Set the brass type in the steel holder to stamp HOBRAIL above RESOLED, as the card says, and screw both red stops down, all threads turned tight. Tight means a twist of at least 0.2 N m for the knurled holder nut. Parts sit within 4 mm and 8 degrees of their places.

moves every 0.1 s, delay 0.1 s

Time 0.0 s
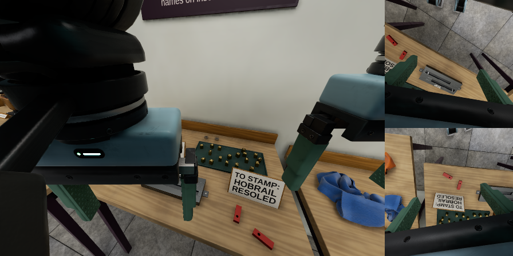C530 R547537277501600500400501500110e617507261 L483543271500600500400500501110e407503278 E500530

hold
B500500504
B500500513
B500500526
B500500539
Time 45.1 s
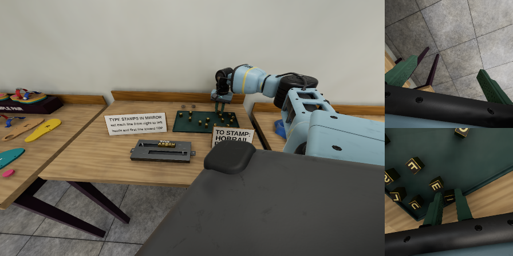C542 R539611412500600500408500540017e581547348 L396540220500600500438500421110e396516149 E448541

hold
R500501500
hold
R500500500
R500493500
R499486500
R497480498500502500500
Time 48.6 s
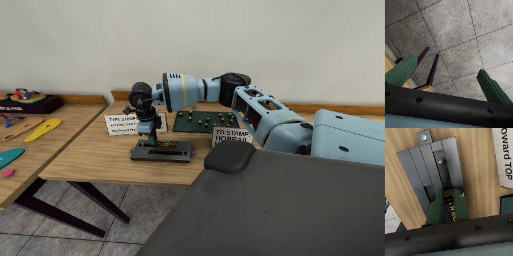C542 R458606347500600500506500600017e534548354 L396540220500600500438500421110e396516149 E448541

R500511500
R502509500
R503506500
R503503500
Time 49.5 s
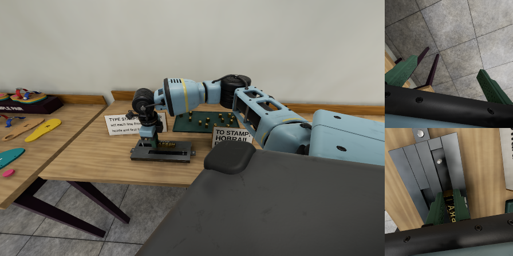C542 R459609347500600500506500600022e535549354 L396540220500600500438500421110e396516149 E448541

R501502500
hold
R501495500
R504486501500498500500
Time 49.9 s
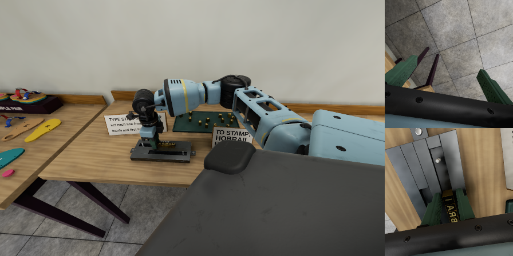C542 R459609347500600500506500600027e535549354 L396540220500600500438500421110e396516149 E448541

R514483506500493500500
R529488512500486500500
R543492516500480500500
R552493519500476500500
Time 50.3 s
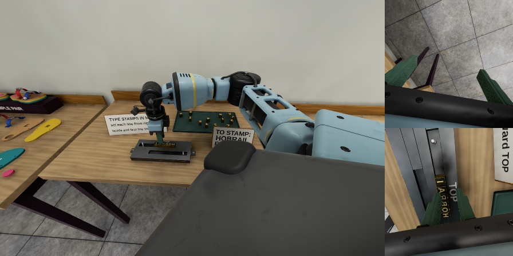C542 R471603351500600500486500599027e547547355 L396540220500600500438500421110e396516149 E448541

R555494520500474500500
R555494520500473500500
R556495521500473499500
R555497521500474499500
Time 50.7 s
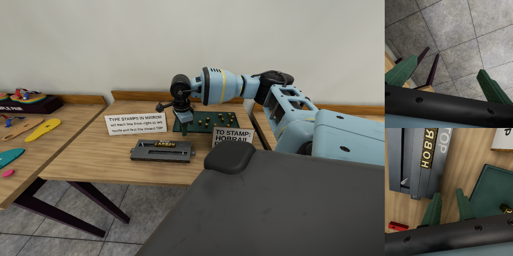C542 R495601360500600500449500586027e572546352 L396540220500600500438500421110e396516149 E448541

R555500521500473499500
R556502521501473499500
R556503521501473500500
R556504521500473500500
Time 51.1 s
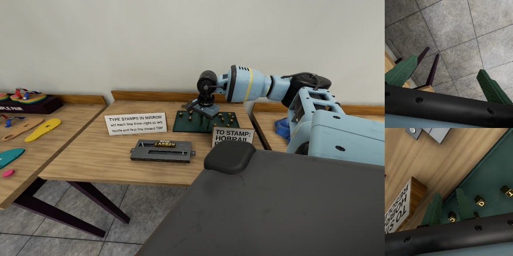C542 R520601369500600500419500559027e592545343 L396540220500600500438500421110e396516149 E448541

R554505520500474499500
R555505520500474499500e530499477
R546504517500477499500e523502481
R531503512500484499500
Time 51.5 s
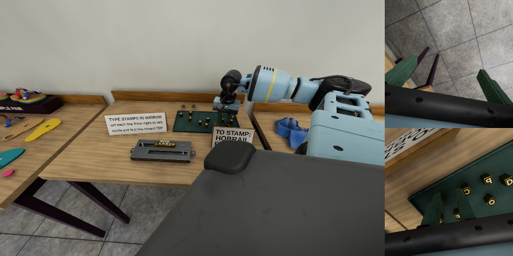C542 R542603377500600500403500525027e605545333 L396540220500600500438500421110e396516149 E448541

R516502507501491499500
R506501503
hold
hold
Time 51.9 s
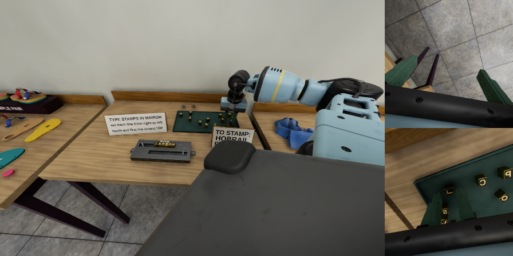C542 R546604379500600500402500517027e606545331 L396540220500600500438500421110e396516149 E448541

hold
R500503499
R500507499
R500512500
R499515500
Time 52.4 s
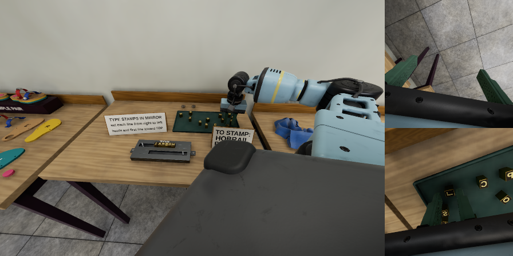C542 R546607379500600501402500517027e606545331 L396540220500600500438500421110e396516149 E448541

R500513500
R500509500500500501473
R500505500
hold
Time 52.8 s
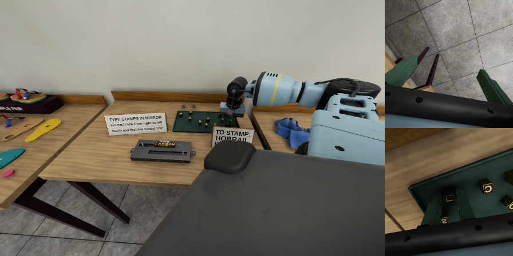C542 R546611379500600500402500517018e606545332 L396540220500600500438500421110e396516149 E448541

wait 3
R500499500
R500493500
R499486499
R496480498500502500500
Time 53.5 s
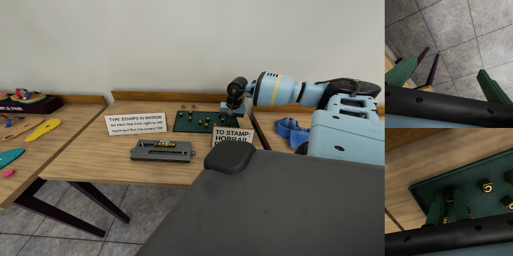C542 R546609379500600500402500517017e606545331 L396540220500600500438500421110e396516149 E448541

R490479497500505500500
R475485492500511500500
R459491486499518500500
R449494482499522500500
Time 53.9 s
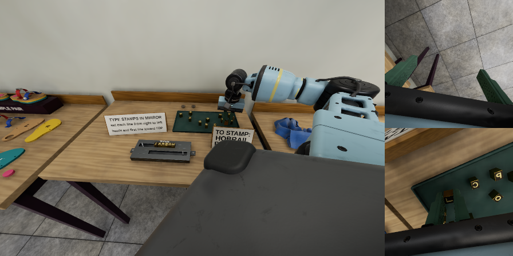C542 R538602376500600500404500530017e601544336 L396540220500600500438500421110e396516149 E448541

R445494481500524500500
R443494480500526501500
R443494480500526501500
R444496480499526501500e454499523
